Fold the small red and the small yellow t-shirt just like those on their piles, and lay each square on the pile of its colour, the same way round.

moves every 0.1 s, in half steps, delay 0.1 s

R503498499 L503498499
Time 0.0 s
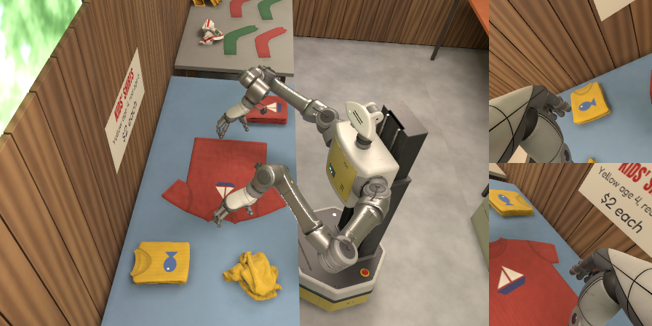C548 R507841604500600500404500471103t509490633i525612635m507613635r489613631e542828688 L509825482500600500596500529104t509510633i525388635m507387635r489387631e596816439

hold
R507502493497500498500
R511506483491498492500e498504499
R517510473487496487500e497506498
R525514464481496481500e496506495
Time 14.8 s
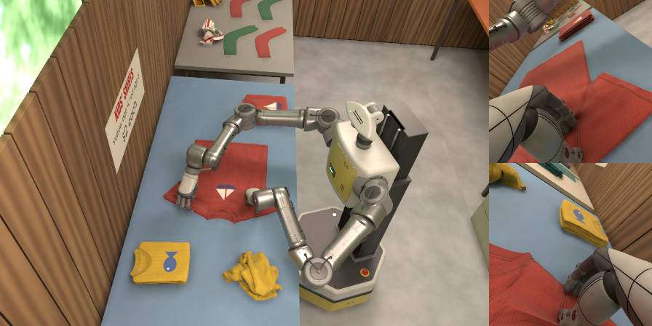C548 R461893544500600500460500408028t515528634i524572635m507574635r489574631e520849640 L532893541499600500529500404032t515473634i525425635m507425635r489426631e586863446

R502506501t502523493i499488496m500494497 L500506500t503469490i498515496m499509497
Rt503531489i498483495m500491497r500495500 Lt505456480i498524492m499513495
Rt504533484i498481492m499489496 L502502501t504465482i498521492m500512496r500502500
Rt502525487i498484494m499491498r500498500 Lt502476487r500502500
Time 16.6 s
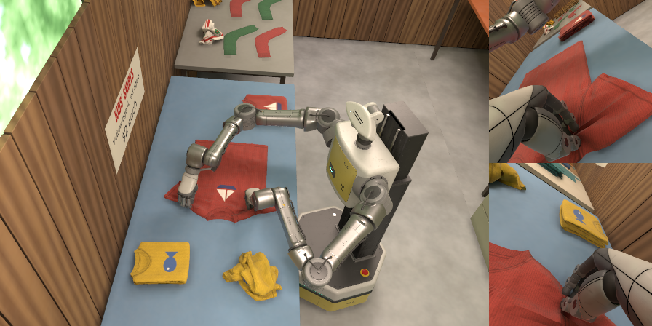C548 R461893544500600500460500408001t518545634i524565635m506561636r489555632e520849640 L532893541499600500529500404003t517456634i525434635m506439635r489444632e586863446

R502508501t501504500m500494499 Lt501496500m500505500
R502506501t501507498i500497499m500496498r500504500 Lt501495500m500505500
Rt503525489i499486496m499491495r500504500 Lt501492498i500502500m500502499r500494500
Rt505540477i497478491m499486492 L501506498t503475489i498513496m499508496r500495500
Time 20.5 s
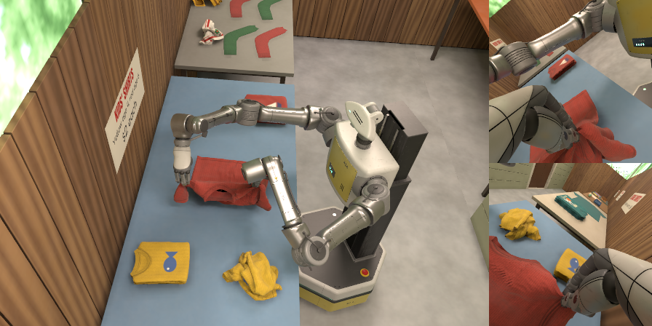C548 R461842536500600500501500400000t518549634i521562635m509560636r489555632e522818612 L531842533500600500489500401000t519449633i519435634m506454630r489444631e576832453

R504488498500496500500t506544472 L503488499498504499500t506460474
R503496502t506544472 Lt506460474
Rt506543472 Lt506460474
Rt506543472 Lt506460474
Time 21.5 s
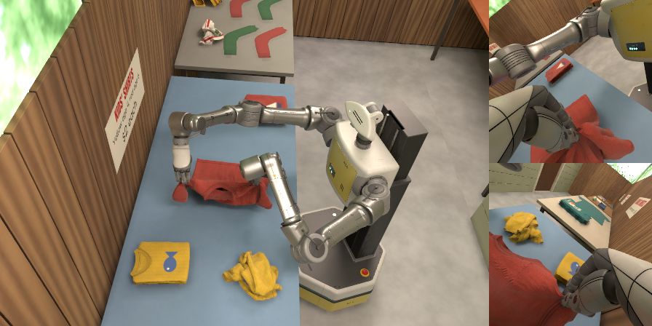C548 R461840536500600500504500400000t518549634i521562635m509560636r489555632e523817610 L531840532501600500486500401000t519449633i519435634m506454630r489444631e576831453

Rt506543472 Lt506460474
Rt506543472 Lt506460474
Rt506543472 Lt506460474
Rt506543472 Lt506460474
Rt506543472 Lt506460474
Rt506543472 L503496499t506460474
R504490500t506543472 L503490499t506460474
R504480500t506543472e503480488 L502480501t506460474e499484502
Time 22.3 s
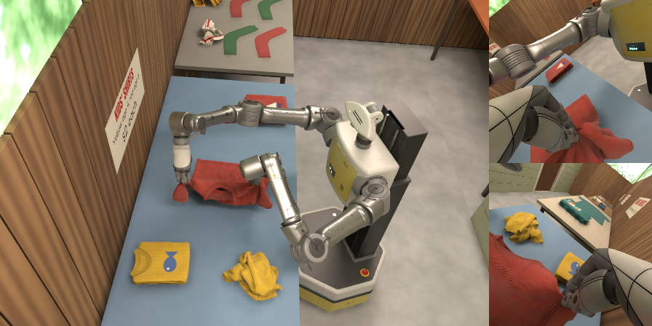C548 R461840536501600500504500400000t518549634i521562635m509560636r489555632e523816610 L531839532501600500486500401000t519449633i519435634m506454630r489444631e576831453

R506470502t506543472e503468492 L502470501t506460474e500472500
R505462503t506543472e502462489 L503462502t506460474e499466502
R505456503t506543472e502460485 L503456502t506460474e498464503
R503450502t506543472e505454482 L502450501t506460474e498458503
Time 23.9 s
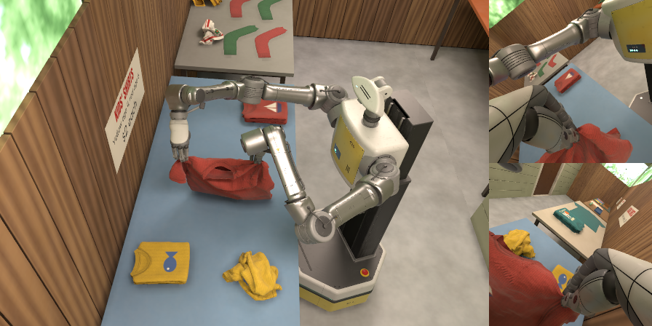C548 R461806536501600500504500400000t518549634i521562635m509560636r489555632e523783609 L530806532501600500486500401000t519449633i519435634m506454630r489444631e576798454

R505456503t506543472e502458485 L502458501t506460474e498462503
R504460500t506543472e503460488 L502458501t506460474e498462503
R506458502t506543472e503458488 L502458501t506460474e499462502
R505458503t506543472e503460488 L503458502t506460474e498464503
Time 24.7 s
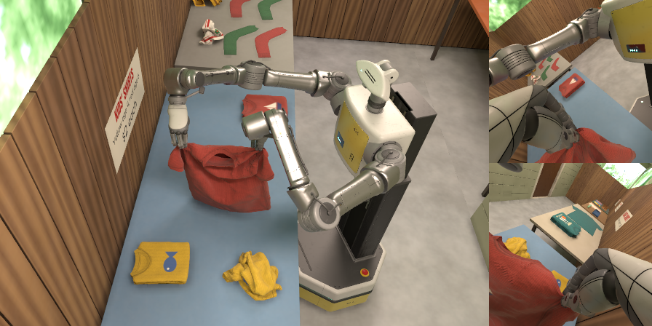C548 R461788536501600500504500400000t518549634i521562635m509560636r489555632e523763610 L530787532501600500486500401000t519449633i519435634m506454630r489444631e576778454

R505464503t506543472e500464488 L503464502t506460474e499468502
R506472502t506543472e500470493 L504470500t506460474e498472499
R504480500t506543472e501478491 L502480501t506460474e497482501
R503490502t506543472 L502490501t506460474
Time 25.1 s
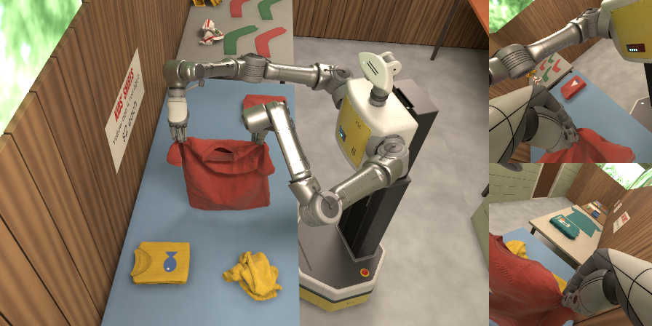C548 R461781536500600500504500400000t518549634i521562635m509560636r489555632e523756611 L531780532501600500486500401000t519449633i519435634m506454630r489444631e576771453

Rt506543472 Lt506460474
Rt506543472 Lt506460474
Rt506543472 Lt506460474
Rt506543472 Lt506460474
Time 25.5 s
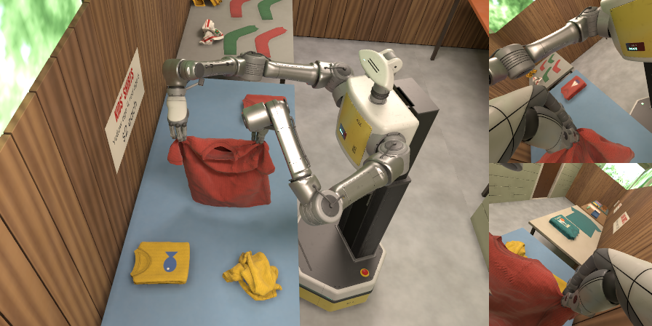C548 R461780536500600500504500400000t518549634i521562635m509560636r489555632e523756611 L530780532501600500486500401000t519449633i519435634m506454630r489444631e576771453

Rt506543472 Lt506460474
Rt506543472 Lt506460474
R505498503t506543472 Lt506460474
Rt506543472 Lt506460474
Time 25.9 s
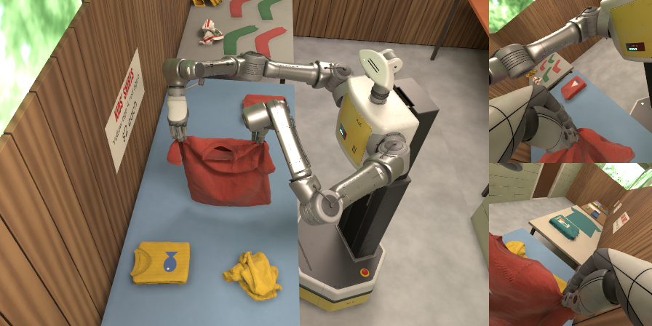C548 R461780536500600500504500400000t518549634i521562635m509560636r489555632e523756611 L531780532501600500486500401000t519449633i519435634m506454630r489444631e576771453

Rt506543472 Lt506460474
Rt506543472 Lt506460474
Rt506543472 Lt506460474
Rt506543472 Lt506460474
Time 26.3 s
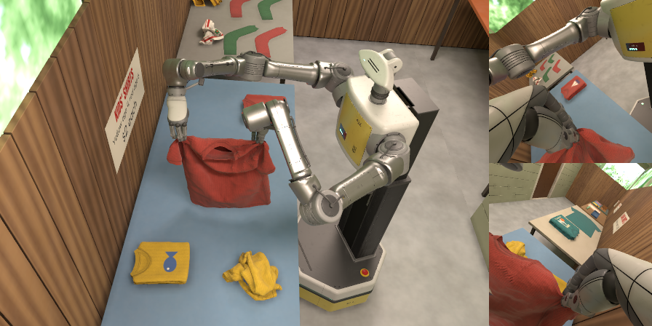C548 R461780536500600500504500400000t518549634i521562635m509560636r489555632e523756611 L531780532501600500486500401000t519449633i519435634m506454630r489444631e576771453

Rt506543472 Lt506460474
Rt506543472 Lt506460474
Rt506543472 Lt506460474
Rt506543472 Lt506460474
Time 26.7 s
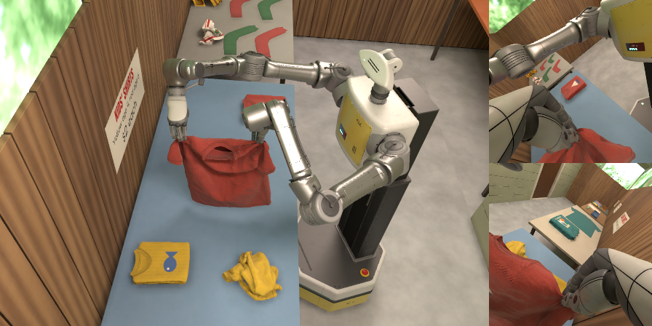C548 R461780536500600500504500400000t518549634i521562635m509560636r489555632e523756611 L531780532501600500486500401000t519449633i519435634m506454630r489444631e576771453

Rt506543472 Lt506460474
Rt506543472 Lt506460474
Rt506543472 Lt506460474
Rt506543472 Lt506460474
Rt506543472 Lt506460474
Rt506543472 Lt506460474
R507498497t506543472 L502498497t506460474
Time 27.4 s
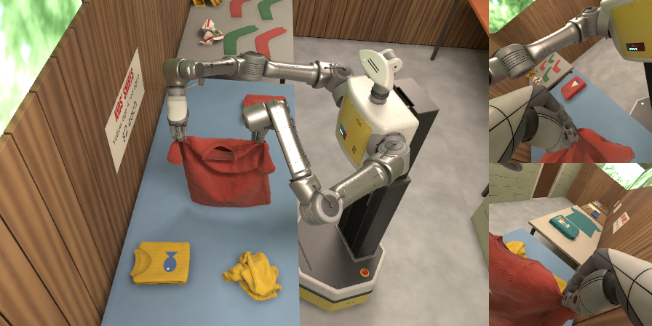C548 R461780536500600500504500400000t518549634i521562635m509560636r489555632e523756611 L531780532501600500486500401000t519449633i519435634m506454630r489444631e576771453

R506498487497502501500t506543472 L503498488t506460474
R506498475494504501500t506543472 L504498474t506460474
R505498465493504500500t506543472 L506498461t506460474
R507498455491504499500t506543472 L508500450t506460474
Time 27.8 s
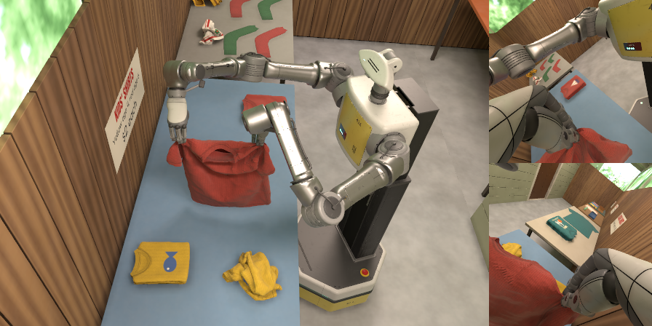C548 R461780532500600498502498400000t518549634i521562635m509560636r489555632e523757609 L531780528501600500486500401000t519449633i519435634m506454630r489444631e578771452

R507498445487506501500t506543472 L509498442502500501500t506460474
R508498439486508503500t506543472 L509498437t506460474
R507498440485510502500t506543472 L508500436t506460474
R507506467483506501500t506544472 L506510464t506460474
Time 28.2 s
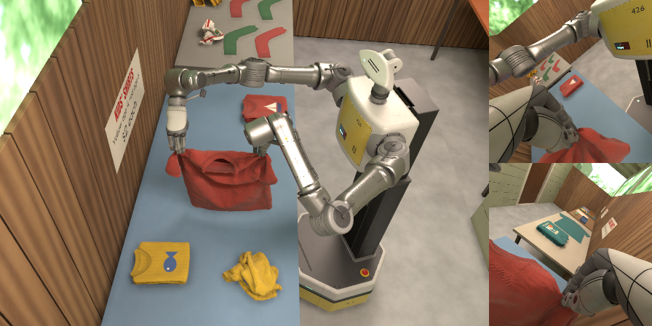C548 R461780517500599487496487401000t518549634i521562635m509560636r489555632e524759601 L532780512500600501486501401000t519449633i519435634m506454630r489444631e585774444

R504522512487500501500t506544472 L501524510t506460474
R499534549490498501500t506544472 L497532546t506460474
R498538563493496500500t506543472e484538566 L498536558t506460474
R500540559496496500500t506544472 L499538557t506460474e483518515
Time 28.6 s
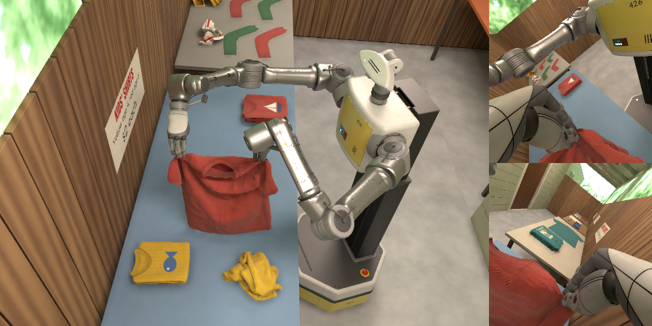C548 R461787522499598480497480402000t518549634i521562635m509560636r489555632e520767615 L532787518500600500486500401000t519449633i519435634m506454630r489444631e583778445

R503536554496496500500t506544472 L503536552499500502500t506460474
R503536554496494500500t506544472 L504536553496500502500t506460474
R499536557496494500500t506543472 L504536557494500501500t506460474
R498534558496494500500t506543472 L503532559493502500500t506460474
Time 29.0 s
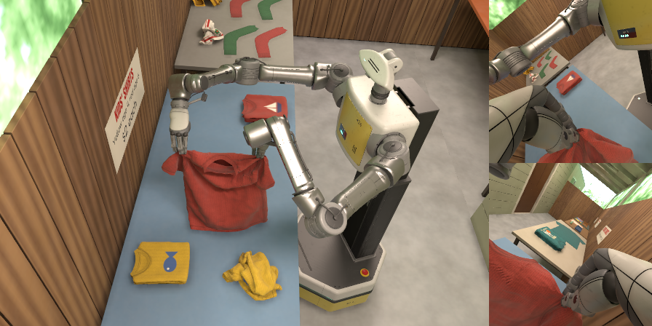C548 R461794532500597477500477403000t518549634i521562635m509560636r489555632e519773626 L532795528500600498486498401000t519449633i519435634m506454630r489444631e580780448

R498536558496496500500t506544472 L501532558492500502500t506460474
R499536557496496500500t506544472 L502534556493500503500t506460474
R503536554t506544472 L505536555494500501500t506460474
R504536553498500499500t506543472 L504538553t506460474
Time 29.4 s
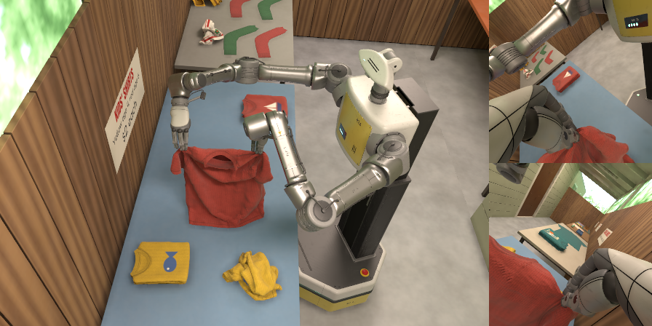C548 R460803545500597474503474403000t518549634i521562635m509560636r489555632e519781637 L532803541499600492486492401000t519449633i519435634m506454630r489444631e574782455

R504538553498500499500t506544472 L504538550499500502500t506460474
R504540550498500499500t506543472 L504540550499500502500t506460474
R505542548498500499500t506543472e507522533 L504542550497500501500t506460474
R505542548497500501500t506543472 L505542548497498501500t506460474
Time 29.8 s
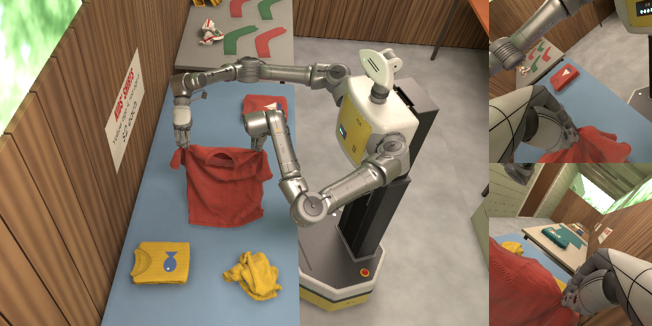C548 R460813557501596473503473404000t518549634i521562635m509560636r489555632e522789650 L532813553499599489486489402000t519449633i519435634m506454630r489444631e568787464

R504542550497500501500t506543472 L506540546499498502500t506460474
R505542548t506543472 L506542546499498502500t506460474
R504542545498500499500t506543472 L506544546t506460474
R505544544t506543472 L504542545499500502500t506460474
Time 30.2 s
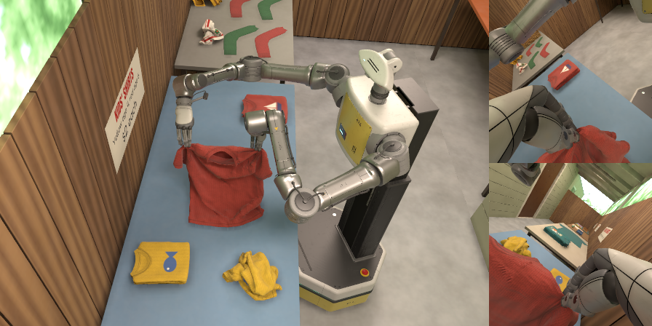C548 R461822567500596471503471404000t518549634i521562635m509560636r489555632e524793657 L532822563499599488487488402000t519449633i519435634m506454630r489444631e565791469

R504544545498500499500t506543472 L504544545499498502500t506460474
R504544545t506543472 L505544544499498502500t506460474
R505544544t506543472 L505544544499498502500t506460474
R504544543499500502500t506543472 L505544544t506460474
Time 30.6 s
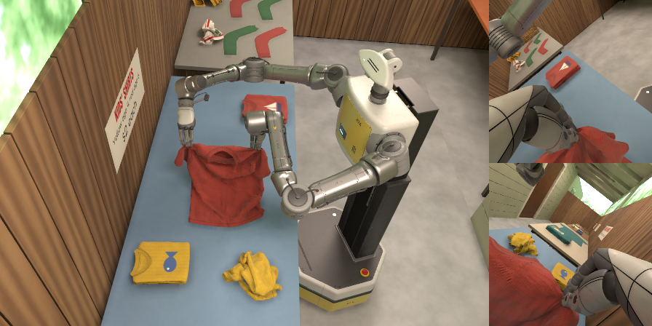C548 R461833578501595470503470405000t518549634i521562635m509560636r489555632e529801666 L532833574499599486489486402000t519449633i519435634m506454630r489444631e562798479

R504544543497502501500t506543472e513518520 L505546544499498502500t506460474
R505534534t506543472 L503534533t506460474
R504514517t506543472 L503514514t506460474
Rt506543472 Lt506460474
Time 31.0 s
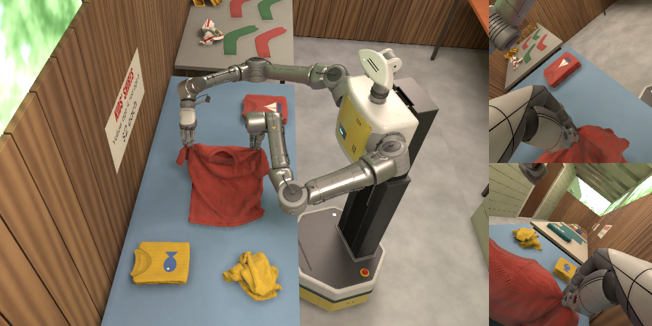C548 R461841586501595468502468405000t518549634i521562635m509560636r489555632e532804670 L533841582499599485490485402000t519449633i519435634m506454630r489444631e560802485

Rt506543472 Lt506460474
Rt506543472 Lt506460474
Rt506543472 Lt506460474
Rt506543472 Lt506460474
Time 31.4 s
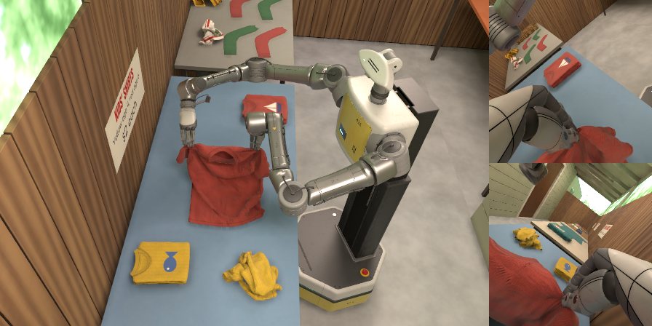C548 R461841585501595468502468405000t518549634i521562635m509560636r489555632e532804670 L533840581498599486490485402000t519449633i519435634m506454630r489444631e561802484

R502496497t506543472 Lt506460474
Rt506543472 Lt506460474
Rt506543472 Lt506460474
Rt506543472 Lt506460474
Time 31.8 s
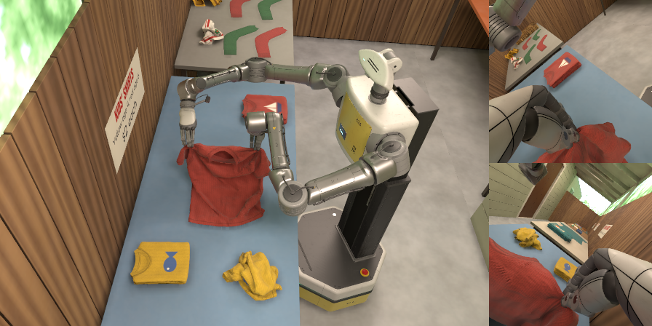C548 R461841585501595468502468405000t518549634i521562635m509560636r489555632e532803670 L533840581498599486490485402000t519449633i519435634m506454630r489444631e561802484

Rt506543472 Lt506460474
Rt506543472 Lt506460474
Rt506543472 L503498499t506460474
Rt506543472 Lt506460474
Rt506543472 Lt506460474
Rt506543472 Lt506460474
Rt506543472 Lt506460474
Rt506543472 Lt506460474
Rt506543472 Lt506460474
Rt506543472 Lt506460474
Rt506543472 Lt506460474
Rt506543472 Lt506460474
Rt506543472 Lt506460474
Rt506543472 Lt506460474
Rt506543472 Lt506460474
Rt506543472 Lt506460474
Rt506543472 Lt506460474
Rt506543472 Lt506460474
Rt506543472 Lt506460474
Rt506543472 Lt506460474
Rt506543472 Lt506460474
Rt506543472 Lt506460474
R503500502t506543472 L503500502t506460474
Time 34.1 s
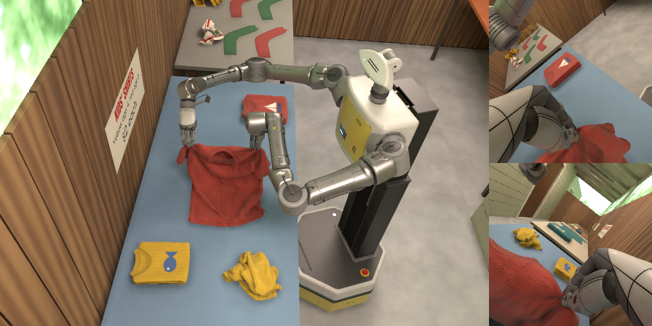C548 R461841585501595468502468405000t518549634i521562635m509560636r489555632e532803670 L533840581498599486490485402000t519449633i519435634m506454630r489444631e561802485

R503506507t506543472 L503506507t506460474
R503514514t506543472 L504514512t506460474
R504520519t506543472 L504522519t506460474
R504526524497500501500t506543472 L505528525503498499500t506460474
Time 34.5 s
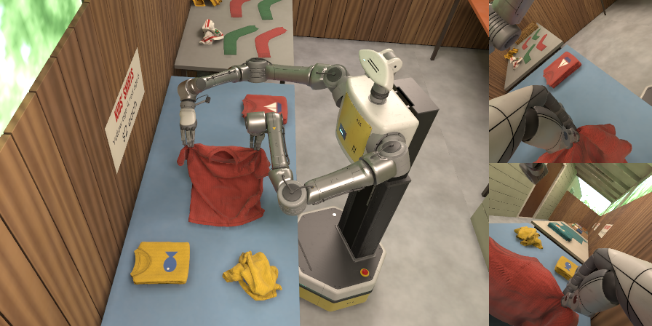C548 R461844588501595468502468405000t518549634i521562635m509560636r489555632e533805671 L533844584498599486490485402000t519449633i519435634m506454630r489444631e560804487

R505534529t506543472 L507534530t506460474
R505536534t506543472 L506536532t506460474
R503536535t506543472 L505536534502498501500t506460474
R503536535498500499500t506543472 L506536532t506460474
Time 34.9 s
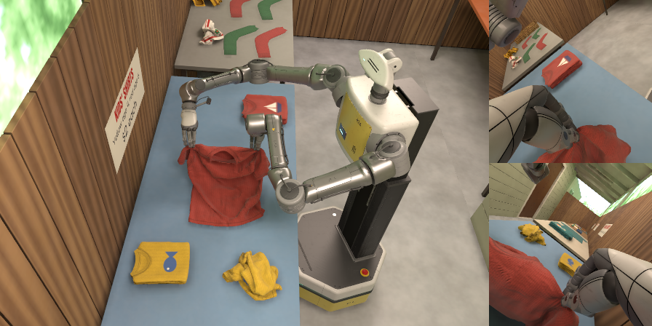C548 R461852596500594467502467406000t518549634i521562635m509560636r489555632e536809674 L533852592499599487491487401000t519449633i519435634m506454630r489444631e560809493

R505536534t506543472 L506536535503498499500t506460474
R505536534t506543472 L505536534504498500500t506460474
R503536535t506544472 L505536534503498502500t506460474
R503534535t506543472 L506536535502498501500t506460474
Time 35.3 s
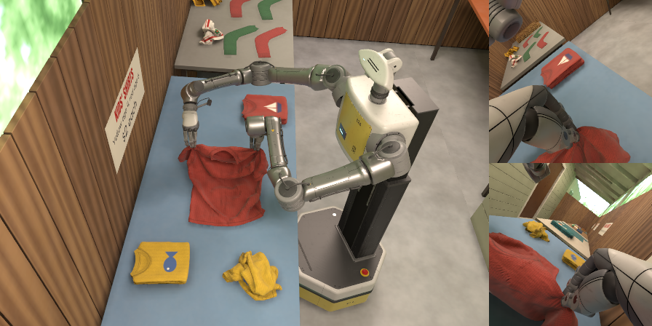C548 R461861603501594466502466406000t518549634i521562635m509560636r489555632e538813676 L534860600499599488492488401000t519449633i519435634m506454630r489444631e561815499

R503534535t506543472 L506534535502498501500t506460474
R502534534t506543472 L505534537503498502500t506460474
R503536535t506543472e503510495 L503534535503496499500t506460474
R503534535500502500500t506543472e502508497 L505534534503496499500t506460474
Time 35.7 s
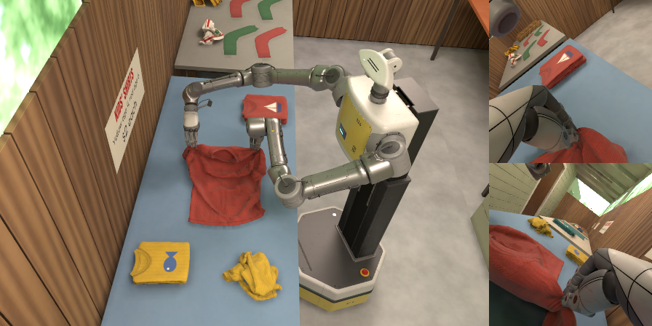C548 R461869612501594466502466406000t518549634i521562635m509560636r489555632e540816676 L534869608500599490495490401000t519449633i519435634m506454630r489444631e562820507

R503534535t506543472e502510494 L506536535503496502500t506460474
R502534534t506543472 L506536535503496502500t506460474
R502534534502502501500t506543472 L505536534502496501500t506460474
R503534535t506543472 L503534535503496499500t506460474e502504534
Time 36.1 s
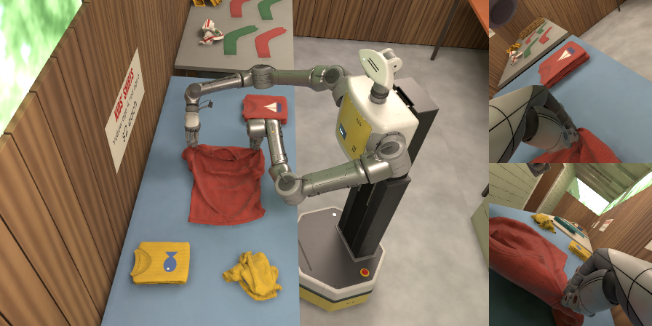C548 R461876619501594466501466406000t518549634i521562635m509560636r489555632e540818676 L535876615500600491497491400000t519449633i519435634m506454630r489444631e563823512

R502534537500502500500t506543472 L504532538504496500500t506460474e496492533
R502530537500504500500t506543472 L504530538503494502500t506460474e496486533
R503526540t506543472 L506528539503494502500t506460474e495484537
R504522543502504501500t506543472 L505524541503494502500t506460474e495482542
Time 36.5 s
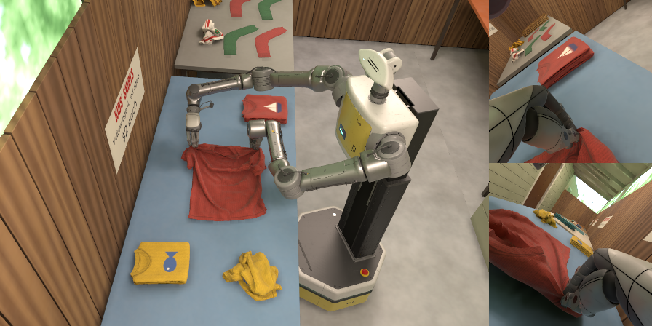C548 R461885629500594466498466406000t518549634i521562635m509560636r489555632e541820675 L535884625500600493501493400000t519449633i519435634m506454630r489444631e562822521

R505520544502506501500t506543472 L505522544t506460474e496484547
R505516544500508500500t506543472 L506518542503496499500t506460474e497480546
R504512538500508500500t506543472 L507514538503494499500t506460474e496478543
R503506528502506501500t506543472 L505508529t506460474e501484536
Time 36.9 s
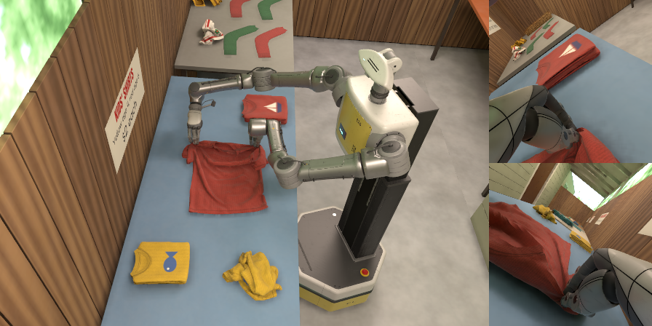C548 R461889638498594465494465406000t518549634i521562635m509560636r489555632e542821676 L536889635501600494505494400000t519449633i519435634m506454630r489444631e561817531

R505502522502504501500t506543472 L503504521502496501500t506460474e504496527
R506500513t506543472 L504502512t506460474
Rt506543472 Lt506460474
R503496499t506543472 L503498499t506460474
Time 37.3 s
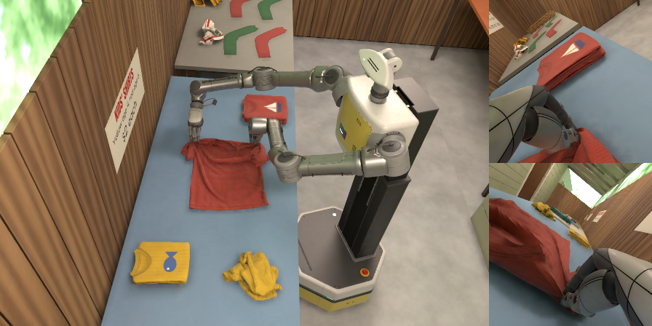C548 R461890642497594466492466406000t518549634i521562635m509560636r489555632e542821677 L536890638501600495507495400000t519449633i519435634m506454630r489443631e562817534

Rt506543472 Lt506460474
R504496498t506543472 Lt506460474
Rt506543472 Lt506460474
R506496499500502500500t506543472 Lt506460474
R507496497t506543472 L506498499t506460474
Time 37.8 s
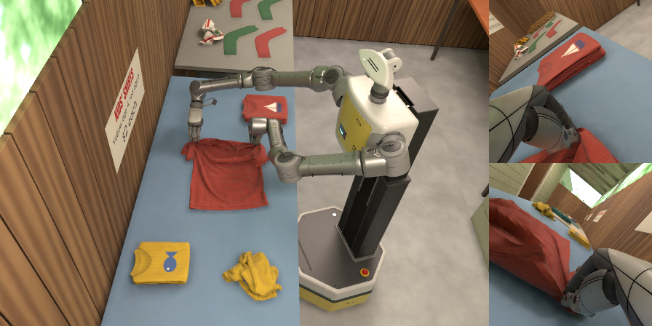C548 R461890642497594466492466406000t518549634i521562635m509560636r489555632e543821677 L536890638501600495507495400000t519449633i519435634m506454630r489443631e562817534

R505496496t506543472 Lt506460474
Rt506543472 Lt506460474
Rt506543472 Lt506460474
Rt506543472 Lt506460474
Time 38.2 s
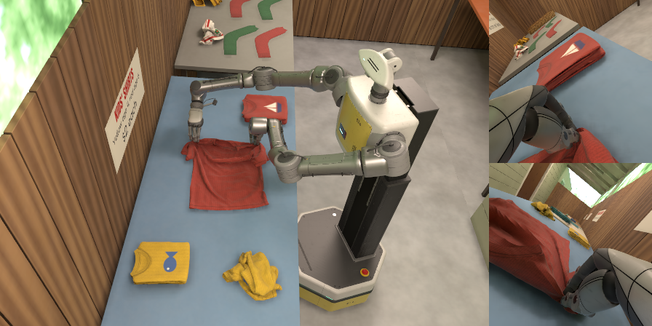C548 R461890641497594466491466406000t518549634i521562635m509560636r489555632e543822677 L536890638501600495507495400000t519449633i519435634m506454630r489443631e562817534

Rt506543472 Lt506460474
Rt506543472 Lt506460474
Rt506543472 Lt506460474
Rt505538477i500479490m497485492r500502500 Lt504465479i502522491m500499500r500498500
Rt500514492i501494497m498499497r499510500 Lt500490494i503508497m501485504r499489501
Rt496482500i503513500m499512499r499523501 Lt496519501i504491501m501472506r500481501
Rt495471501i502519501m500516500r500519500 Lt495529502i504484501m501468506r500478500
Rt495467500i503520501m499520500r500511499 Lt495532503m500478503
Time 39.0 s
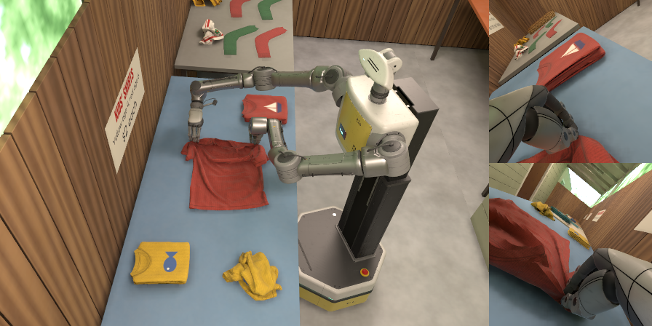C548 R461890641497594466491466406000t518548633i523564634m507562635r488565632e543822677 L536890638501600495507495400000t519446631i522435634m506443632r489434632e562817534

Rt497481500i501511501m499512500r500508499 Lt497519500m500489500r500492499
Rt499495499i501503500
Ri500499500r500505500
Lm500499500
